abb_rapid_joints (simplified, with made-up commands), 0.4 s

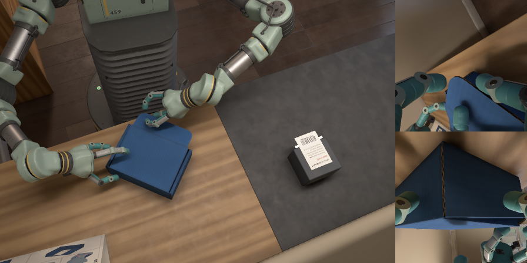R joints 73 40 -65 72 -85 94 27, 570 -143 920, -8 80 -60, -85 25 46, 97, tips 0 -57 147, 49 29 147, -48 28 147. L joints 105 33 -115 104 -47 45 116, 451 -8 925, -17 -72 -67, -7 69 -72, 36, tips 0 26 147, 22 -13 147, -23 -13 147. Torso joints 276. Base. Camera 980 -70 2024, -36 16 -92, 26 96 6
T_ROB_R: MoveAbsJ [73.2,40.4,-64.6,72.1,-85.5,94.0,26.9], v10, fine, tool0;
T_ROB_R: g_MoveTo 96.6;
T_ROB_R: Set_thumb [0.0,-56.6,146.8];
T_ROB_R: Set_index [49.1,28.5,146.6];
T_ROB_R: Set_middle [-48.3,27.6,146.9];
T_ROB_L: MoveAbsJ [105.3,32.9,-115.5,103.7,-47.3,44.8,116.0], v10, fine, tool0;
T_ROB_L: g_MoveTo 36.4;
T_ROB_L: Set_thumb [0.0,26.3,146.8];
T_ROB_L: Set_index [22.5,-13.2,146.5];
T_ROB_L: Set_middle [-22.7,-13.1,146.5];
Set_torso [275.9];
Set_base [0.0,0.0,0.0];

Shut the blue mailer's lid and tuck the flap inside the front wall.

T_ROB_R: g_MoveTo 96.8;
T_ROB_R: Set_index [49.7,28.8,146.9];
T_ROB_R: Set_middle [-48.7,27.7,146.9];
T_ROB_L: MoveAbsJ [105.4,31.5,-115.4,100.2,-47.0,53.7,111.2], v40, fine, tool0;
T_ROB_L: g_MoveTo 37.5;
T_ROB_L: Set_thumb [0.0,25.8,146.2];
T_ROB_L: Set_index [22.7,-13.4,146.6];
T_ROB_L: Set_middle [-23.9,-13.0,146.9];
Set_base [0.1,0.0,0.0];
